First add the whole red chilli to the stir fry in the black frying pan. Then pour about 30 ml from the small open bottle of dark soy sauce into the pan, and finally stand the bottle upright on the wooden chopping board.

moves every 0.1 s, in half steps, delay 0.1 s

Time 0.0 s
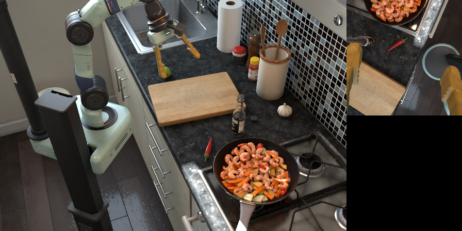C542 R499667486536591481415524454100e432632486

hold
R503508500503502500500
R506522502507504501491
R513546503514510502500
R522572505523516501493
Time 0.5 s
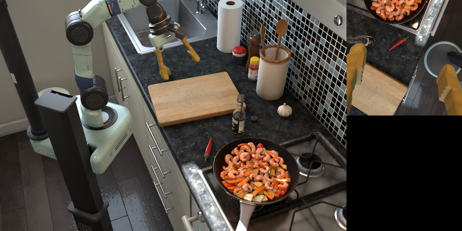C542 R500671486535592483414525456091e432632486

R526588507527520502500
R528594508530522502493
R526596509530524505500
R526596509530524505493
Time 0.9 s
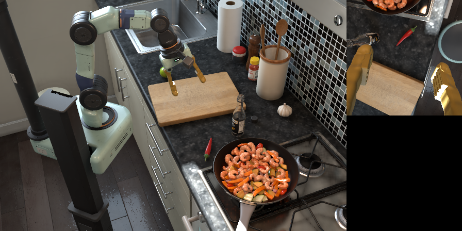C542 R505689488531595497408530475077e435632486

R528594508530524508500
R528594508529526509493
R528594508529526509500
R528594508526524509493
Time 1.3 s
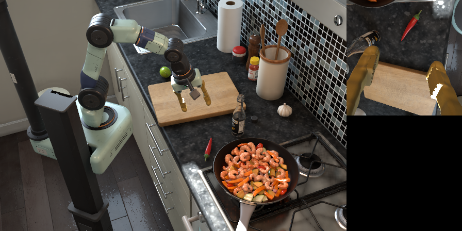C542 R511710490526596512403526499063e447634485

R528594508526524512500
R526596509526526512495
R526600509524526512500
R524606512521522513500
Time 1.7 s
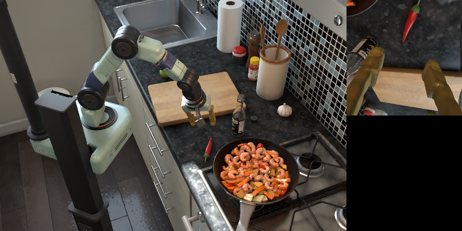C542 R516727492521595525403516518051e463642482

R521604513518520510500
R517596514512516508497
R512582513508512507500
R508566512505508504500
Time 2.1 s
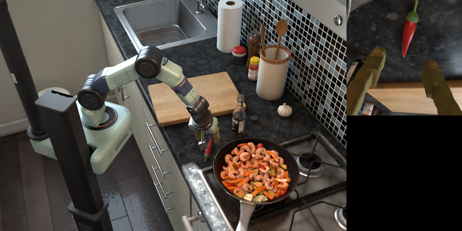C542 R521751494516592535406503534048e477656479

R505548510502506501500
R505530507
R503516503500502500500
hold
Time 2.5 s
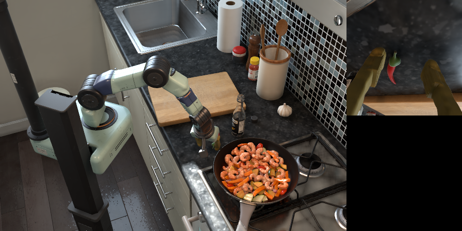C542 R522760496516592536407501538048e482665479

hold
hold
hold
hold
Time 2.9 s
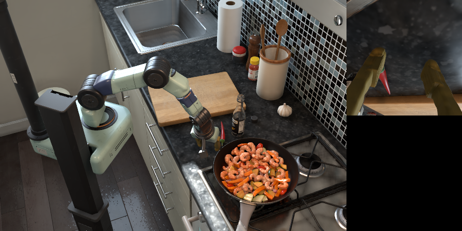C542 R522761496516592536407501538048e482666479

R505496507497500500500
R511494512495500503495
R520492523489502507500
R528490532484504507492
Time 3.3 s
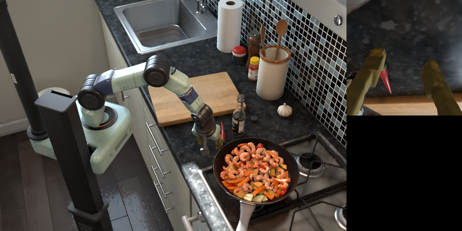C542 R523760498514593533408501538048e482666481

R536494541481504507500
R539502547481502507500
R537512543483502504500
R533516536487502502500
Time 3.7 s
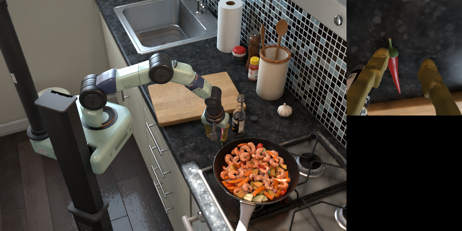C542 R530760507509598519408501539040e484670490

R522514524492502501500
R512508513
R506504508498500499500
R503500503500500500500
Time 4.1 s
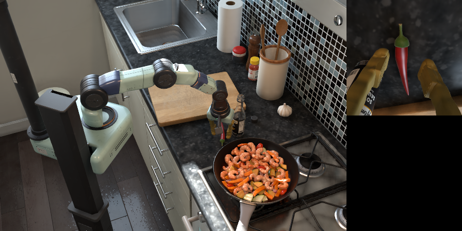C542 R534762511508599513408502540040e485679495

hold
hold
hold
R500504500500500500497
R502508501
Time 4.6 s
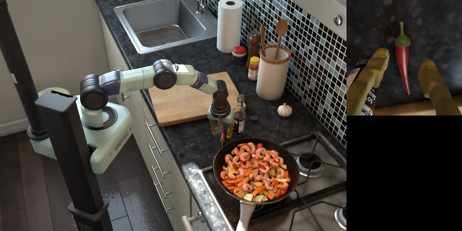C542 R535762511508599513408502540040e486680495

R502510501500500500495
R502510501
R503510500
R503510500
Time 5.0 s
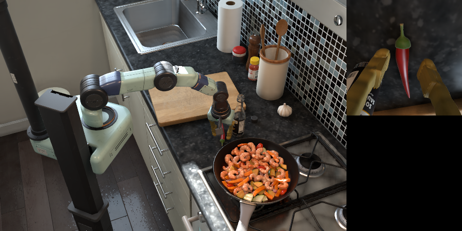C542 R535764512508599513408502540035e486682495

R502508501
R502508501
R500508500
R500508500
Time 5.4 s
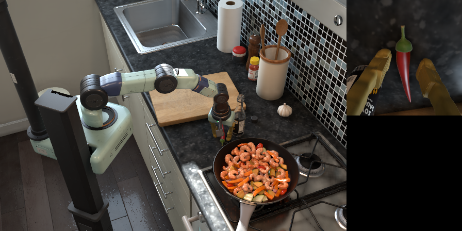C542 R535766512508599513408502540035e486684496

R500506500
R500506500
R500500500
hold
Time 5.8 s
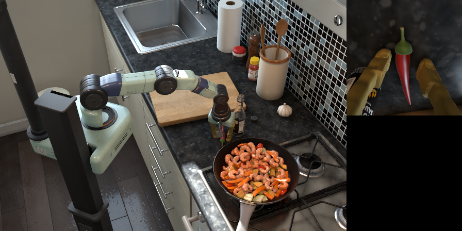C542 R535767512508599514408502540035e486685496

hold
hold
hold
hold
R500500500500500500475
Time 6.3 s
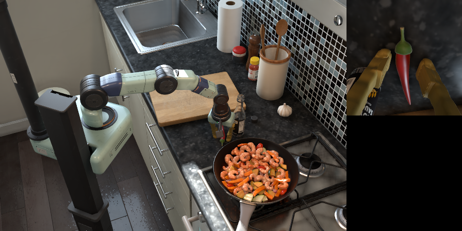C542 R535767512508599513408502540035e486685496

hold
R502502501
hold
hold
hold
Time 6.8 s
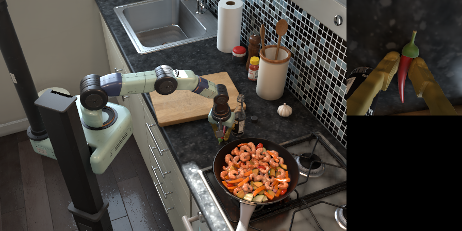C542 R535767512508599514408502540013e486685496

R501502498
hold
R501502498500500500496
hold
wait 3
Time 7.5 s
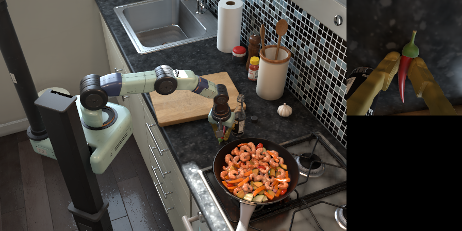C542 R535767512508599514408502540012e486685496

hold
hold
R497488497
R492470493500502500500
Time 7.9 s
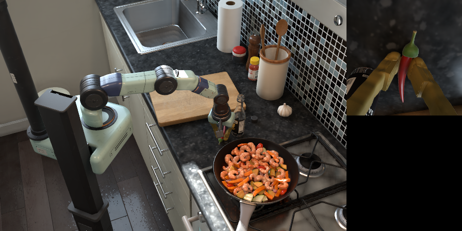C542 R535767512508599513408502540012e486686495

R486444488500504500500
R480422483502506501500
R476408479500506503500
R477404475500508503500
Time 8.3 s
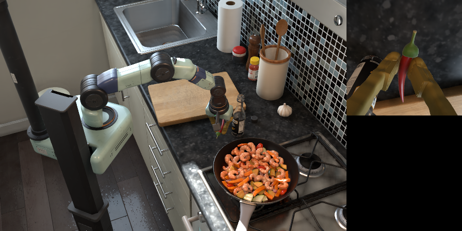C542 R532754509509599514410502543012e484672494

R488410461501514498500
R502422446501520496500
R517446431502526491500
R532468422503530490500
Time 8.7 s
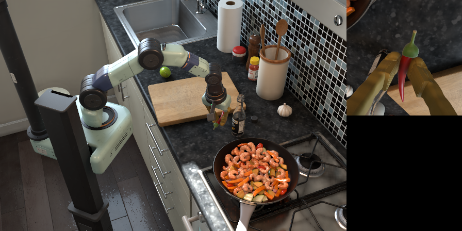C542 R531736500514598514416504553011e478657489

R543486416503532487500
R539496430502528489500
R521500463
hold
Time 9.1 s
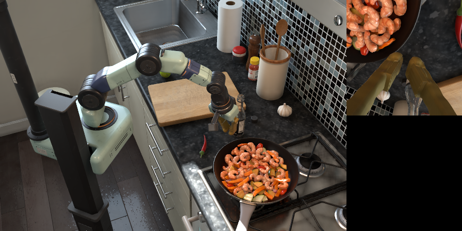C542 R538733486523596513427508568007e477656482

R502500501
R502500501498500499500
R500500500
hold
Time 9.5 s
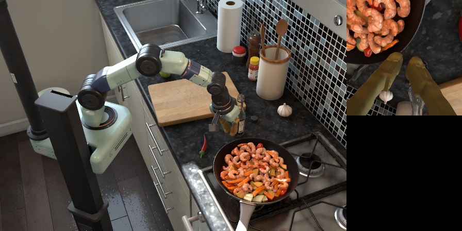C542 R539733485524596512429509570007e478657481

hold
R492504506503496500505
R480508514503490500515
R464516524507482501500
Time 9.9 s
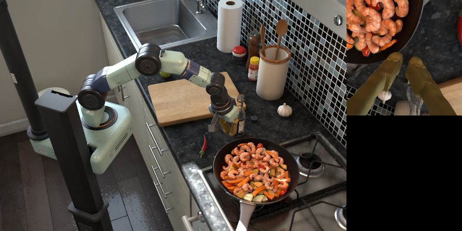C542 R537734485524596514427509568007e477656481

R450522534510476501525
R443526538513470500500
R442530540513468500509
R446546538514468499500
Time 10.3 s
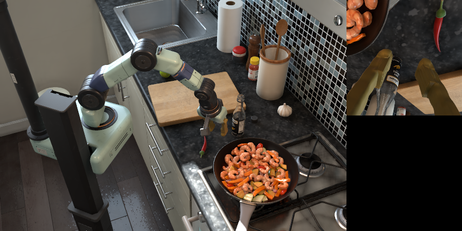C542 R527738492521595525416504554037e474652482

R453564533514470499500
R466576524513476500500
R480576514510484501500
R489566507506490500500
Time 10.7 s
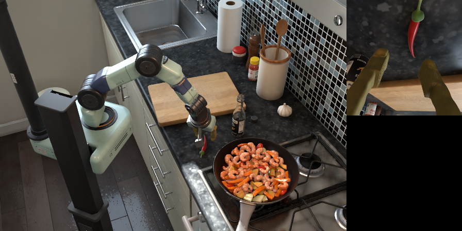C542 R519750498516592536408501539040e477657481

R495552503503492500500
R496534502
R499520502501498498500
R500510500
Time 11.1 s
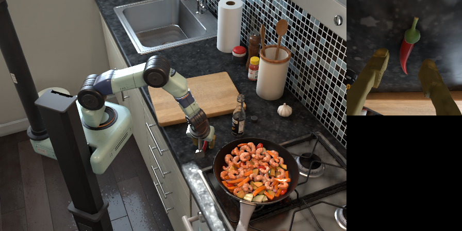C542 R517762499514591540406500533040e482665479

R501502498500500500500
hold
R500500500
hold
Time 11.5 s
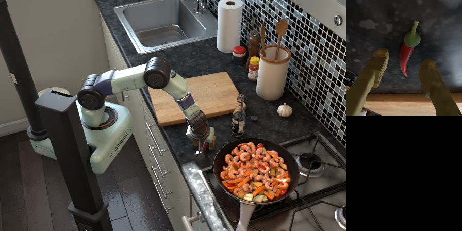C542 R518763499514591540406500533040e482666479

hold
R500502500500500500497
R498506499
R500510497500500500492
R500510497
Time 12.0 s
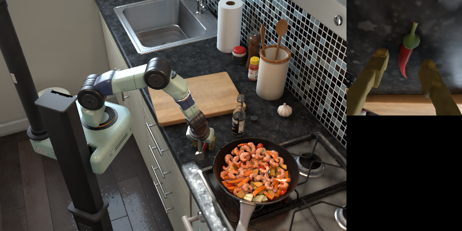C542 R517764499514591540406500533040e483667479

R500508497
R498508499
R500508500500502500500
R500508500
